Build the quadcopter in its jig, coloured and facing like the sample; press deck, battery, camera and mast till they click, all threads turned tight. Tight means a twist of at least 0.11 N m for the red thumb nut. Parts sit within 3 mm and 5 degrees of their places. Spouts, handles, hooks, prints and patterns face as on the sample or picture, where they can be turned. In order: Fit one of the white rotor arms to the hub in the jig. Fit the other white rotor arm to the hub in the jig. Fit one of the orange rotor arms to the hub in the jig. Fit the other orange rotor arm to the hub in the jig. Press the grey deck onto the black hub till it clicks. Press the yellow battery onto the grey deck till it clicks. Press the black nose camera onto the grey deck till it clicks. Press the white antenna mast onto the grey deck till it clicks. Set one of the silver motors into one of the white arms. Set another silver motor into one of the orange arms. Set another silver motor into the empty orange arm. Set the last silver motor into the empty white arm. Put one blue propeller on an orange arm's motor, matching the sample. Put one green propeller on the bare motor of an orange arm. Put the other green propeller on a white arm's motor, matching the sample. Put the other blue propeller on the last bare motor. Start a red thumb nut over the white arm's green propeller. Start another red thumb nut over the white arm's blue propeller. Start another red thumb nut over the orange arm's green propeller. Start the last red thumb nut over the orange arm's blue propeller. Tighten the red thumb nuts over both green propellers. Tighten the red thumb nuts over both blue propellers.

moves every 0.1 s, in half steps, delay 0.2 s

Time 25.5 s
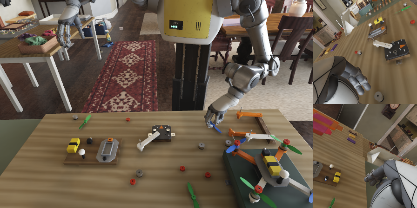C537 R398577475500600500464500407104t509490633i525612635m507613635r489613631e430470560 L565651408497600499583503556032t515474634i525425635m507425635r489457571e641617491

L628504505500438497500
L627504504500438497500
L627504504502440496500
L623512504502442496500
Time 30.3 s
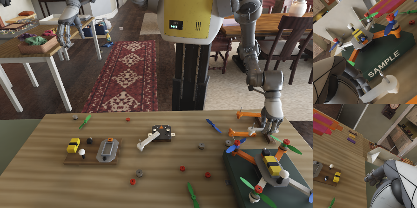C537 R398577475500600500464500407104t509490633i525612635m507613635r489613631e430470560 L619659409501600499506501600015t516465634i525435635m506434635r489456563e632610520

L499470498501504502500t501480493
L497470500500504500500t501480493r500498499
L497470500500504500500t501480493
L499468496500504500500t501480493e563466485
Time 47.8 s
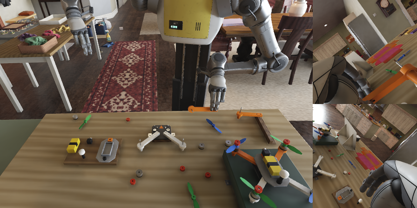C537 R416585458505599489545488412041t514522634i526578636m506579635r489544572e408494560 L556639421495589456511545589007t516463634i526440635m507441635r489454560e649613485

R547518459493440493500m500498500 L383496511468508503500t499479492e401548484
R546518458494440492500t501512497i499493498m500494498r500500498 L382496510469508505500t499479492e402542479
R547518455495440493500t500501500i500499500m500499500r500500499 L382498510470508506500t499479493e401536474
R548518457497438492500t500503500i500498500m500498500 L383498511470508506500t499479493e399530461
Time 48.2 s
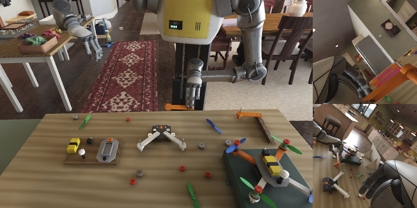C537 R426589450516598488579480442034t514525634i526575636m506575635r489544572e394505545 L529638422492576435514565575007t516463634i526440635m507441635r489454560e626626484

R548518457498438490500t499496502i500503501m500502501r500500501 L385498510469506505500t499479493e397524450
R548518457498440490500i500502500 L386498509469506505500t499479492e396516453
R548518457499440491500t500498500 L398500508475508506500t499479492e406508463
R549518458501440492500e494568370 L421500506481506504500t499479492
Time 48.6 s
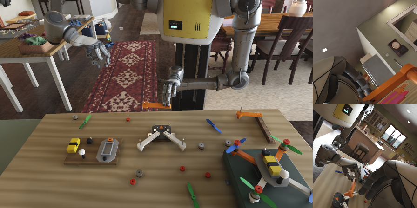C537 R438594439528596497595472489031t515527634i525574635m506574635r489544571e383521516 L499635424486555418514583554007t516463634i526440635m507441635r489454560e597633474

R551518457501440492500e506566366 L447500505487506502500t499479492i498509497
R549518456501440492500e518556363 L478500503494504502500t499479493
R549516456504440492500e533544359 Lt498479493
R552518456505440494500 Lt498479492
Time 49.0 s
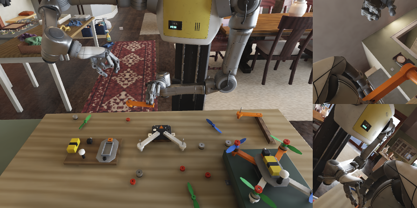C537 R447598430533594512588465532032t515526634i525575635m506574635r489544571e384534487 L486635425483545413514589543007t516463634i525440635m507441635r489454560e585634470

R552520456505440494500 Lt498479492
R552520456505440494500e573524363 Lt498479492
R551522457507438495500 Lt498479492
R553526460508438497500 Lt498479492
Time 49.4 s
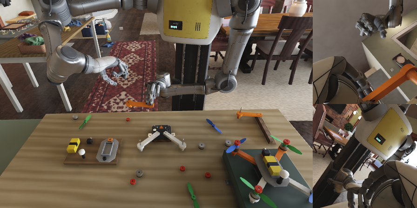C537 R458603421530591530563457565032t515526634i525575635m506574635r489544571e396542458 L486635425482546413514589544007t516463634i525440635m507441635r489454560e586634470

R554536469508442497500 Lt498479492
R551550482506448498500e603518406 Lt498479492
R543562499506456501500e592506426 Lt498479492
R529564517503474500500e557510460 Lt498479493
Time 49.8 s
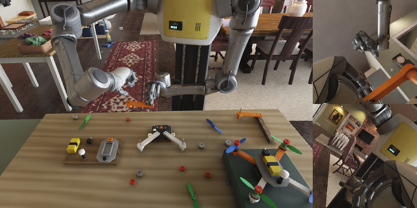C537 R468611414516587546528451583032t515526634i525575635m506574635r489544571e417548434 L486635425482546413514589544007t516463634i525440635m507441635r489454560e586634470

R517560527500488500500 Lt498479493
R506552530 Lt498479492
R506540525 Lt498479492
R505520514 Lt498479492
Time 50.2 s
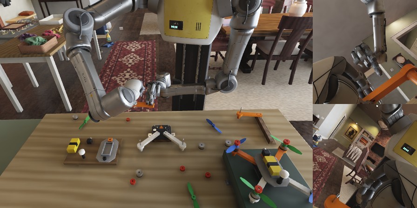C537 R472624418510586549517450585032t515526634i525575635m506574635r489544571e425552430 L486635425482546413514589544007t516463634i525440635m507441635r489454560e586634470

Lt498479492
Lt498479493
Lt498479493
Lt498479493
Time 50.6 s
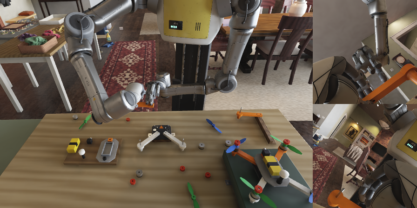C537 R472627420510587549517450585032t515526634i525575635m506574635r489544571e425553430 L486635425482546413514589544007t516463634i525440635m507441635r489454560e586634470

Lt498479492
R502496503 Lt498479492
L502498503t498479492
R502498503 Lt498479492
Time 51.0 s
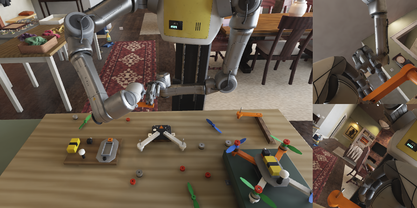C537 R472627420510587549517450585032t515526634i525575635m506574635r489544571e425553430 L486635425482546413514589544007t516463634i525440635m507441635r489454560e586634470

R502498503 Lt497479492
L503498500t497479493
Lt497479493
R501514512497498500500 Lt497479493
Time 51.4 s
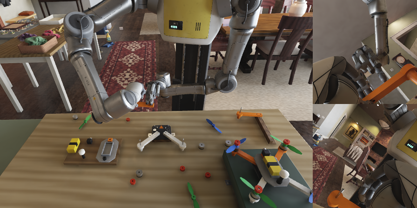C537 R472627420510587549517450585032t515526634i525575635m506574635r489544571e424553430 L486635425482546413514589544007t516463634i525440635m507441635r489454560e586634470

R499534523493496497500 Lt497479492
R501540526 Lt497479492
R503534522496500498500 Lt497479492
R505520514 Lt497479492
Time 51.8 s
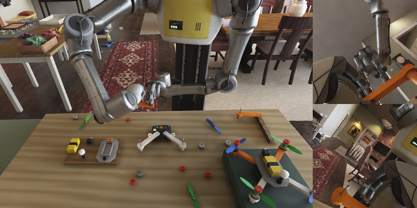C537 R472633424510588547515452586032t515526634i525575635m506574635r489544571e423556432 L486635425482546413514589544007t516463634i525440635m507441635r489454560e586634470

R502506506 Lt497479492
Lt497479492
Lt497479492
Rm500499500 Lt497479492
Rt501504500i500496500m500496500 Lt497479492
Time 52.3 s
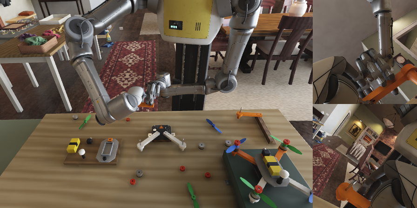C537 R472636425511588546515453587032t515526634i525575635m506574635r489544571e423558433 L486635425482546413514589544007t516463634i525440635m507441635r489454560e586634470

Rm500495500 Lt497479493
Ri500496500m500495500 Lt497479493
Rt500503500i500495500m500495500 Lt497479493
Rt500503500m500495500 Lt497479492i498508497
Ri500495500m500495500 Lt497479492
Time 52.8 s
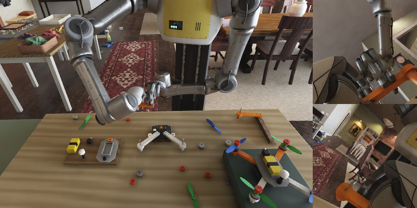C537 R472636425511588546515453587022t515531634i525570635m506568635r489544571e423557433 L486635425482546413514589544007t516463634i525440635m507441635r489454560e586634470

Rt500503500i500495500m500499500 Lt497479492
Rt500499500i500495500 Lt497479492
Ri500499500m500499499 Lt496479492
Rt501508498i499497499m500495498r500500499 Lt496479492
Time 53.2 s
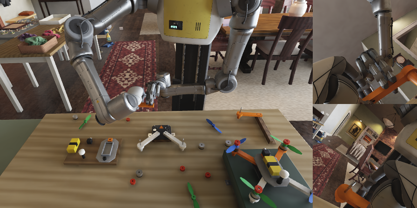C537 R472635425511588546515453587018t515531634i526565636m506566636r489544571e423557433 L486635425482546413514589544007t516463634i525440635m507441635r489454560e586634470

Rt502517496i499494498m500492497r500500497 Lt496479492
Rt502523493i498491497m500489496 Lt496479492
Rt502521493i499490496r500500497 Lt496479492
Rt502521493i498489496m499488495r500500497 Lt496479492
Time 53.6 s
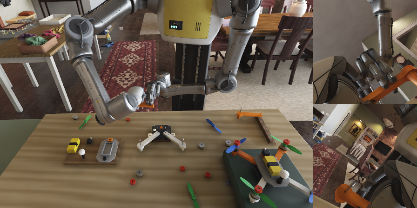C537 R472636425511588546515453587015t516533634i525564636m507565635r489544569e423557433 L486635425482546413514589544007t516463634i525440635m507441635r489454560e586634470

Rt502520493r500500497 Lt496479492
Rt502521493r500500497 Lt496479492
Rt502521493r500501497 Lt496479492
Rt502521493r500501497 Lt496479492
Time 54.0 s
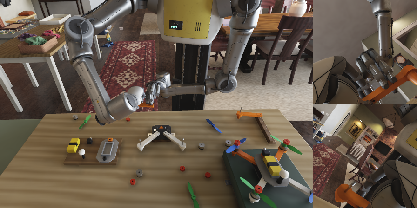C537 R472636425511588546515453587015t516534634i525564635m506564635r489544565e423557433 L486635425482546413514589544007t516463634i525440635m507441635r489454560e586634470

Rt502521493r500501497 Lt496479492
Rt502521493 Lt496479492
Rt502521493r500501498 Lt496482494i499507497m499509496
Rt502521493 Lt498493498i500503499m500504498
Rt502521493r499501499 Lt500501500i500499500m500499500
Rt501521493
Rt501521493 Lm500499500
Rt501521493 Lt500500499i500499500m500499500
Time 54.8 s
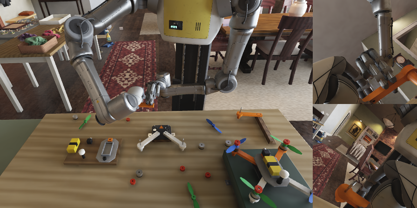C537 R472636425511588546515453587015t516534634i525564635m506564635r489546560e423557433 L486635425482546413514589544010t516465634i525438635m507439635r489454560e586634470

Rt501521493 Lt500502500i500498500m500498500
Rt501521493 Lt499505500i500493500m500493500r500501502
Rt501521493 Lt499508500i500490500m500489500r500501506
Rt501521493 Lt499508500i500490500m500489500r500502508
Rt501521493 Lt499504500r500502507
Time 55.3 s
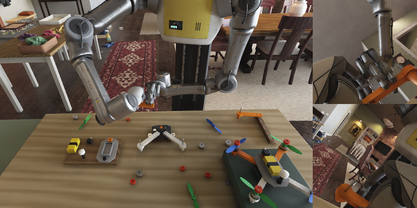C537 R472636425511588546515453587015t516533634i525564635m506564635r488546560e423557433 L486635425482546413514589544022t515470634i525432635m507432635r489455562e586634470

Rt501521493 Lt500501500r500501505
Rt501521493 Li501497500
Rt501521493 Lr500500502
Rt501521493
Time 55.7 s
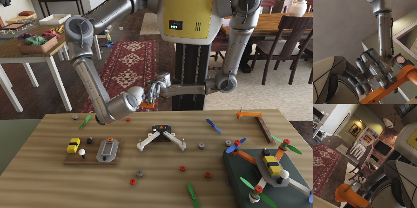C537 R472636425511588546515453587015t516533634i525564635m506564635r488546560e423557433 L486635425482546413514589544032t515474634i525427635m507426635r489457570e586634470

Rt501521493
Rt501521493 L502498503
Rt501521493 L504490517i501497501
Rt501521493 L509480533
R504498502t501521493 L520476542
Rt501521493i499490496 L534476542503500500500i500501500
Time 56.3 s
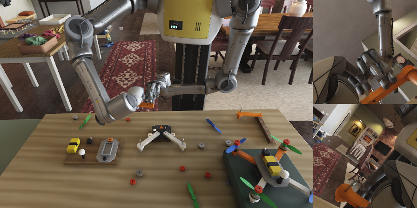C537 R472636425511588546515453587015t516533634i525564635m506564635r488546560e423557433 L487634427482546413514589544033t515474634i526424636m507425635r489457571e586634472

Rt501521493 L565486520510502500500
Rt501521493 L597498493516502501500i499502499
Rt500521493 L615504480518502502500
Rt500521493 L618506480519500499500
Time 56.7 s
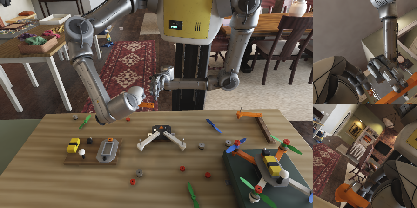C537 R472636425511588546515453587015t516533634i526564635m506564635r488546560e423558433 L497630433481551416515586549033t515474634i526424636m507425635r489457571e600633476

Rt500521493i498491497 L618508490522498497500e613472504
Rt500521493 L618510500524496496500e610464511
Rt500521493 L617510510525494494500e607456520
Rt500520493 L618512518527492493500e603450525
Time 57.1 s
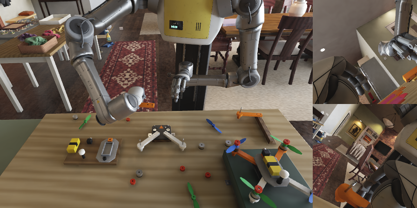C537 R473636425511588546515453587015t516533634i526564635m506564635r488546560e423558433 L519632430481562424515578560032t515474634i525426635m507425635r489457571e619629476

Rt500520493i499490497 L615512522527492493500e599442523
Rt500520493 L615512522527492493500e599432519
Rt500520494 L615514522527494493500e598422511
Rt500521494 L615514522527494493500e598414504
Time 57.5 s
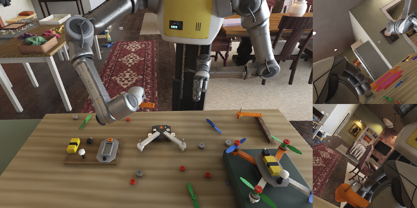C537 R472635425511588546515453587015t516533634i526564635m506564635r488546560e423557433 L547635435487579440516562577032t515474634i525426635m507425635r489457571e648614482

Rt500521493 L615514522529492492500e594404495
Rt500521493 L615514522530492494500e589392484
Rt500521493 L615514522528492495500e584382473
Rt500521493 L615514522528494495500e572372464
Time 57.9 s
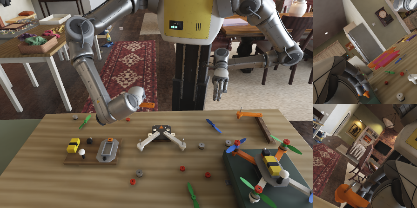C537 R473635425511588546515453587015t516533634i526563635m506564635r488546560e423558433 L572639440492590458515543589032t515474634i525426635m507425635r489457571e669592480

Rt500521493 L614514523528494495500e563366451
Rt500521493 L615514522530494494500e547362442
Rt500521493 L613514521528494495500e533364433
Rt501521493 L607512520525494494500
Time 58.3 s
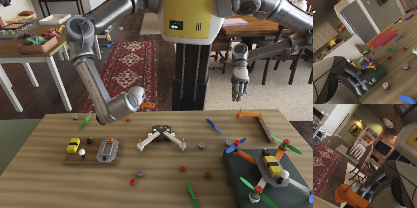C537 R473635425511588546515453587015t516533634i526563635m506564635r488546560e423558433 L597643445496598479512522597032t515474634i525426635m507425635r489457571e684562470

Rt501521493 L589510516523494494500
Rt501521493 L566508514518496497500
Rt501521493 L537504511510498498500
Rt501521493 L513500505
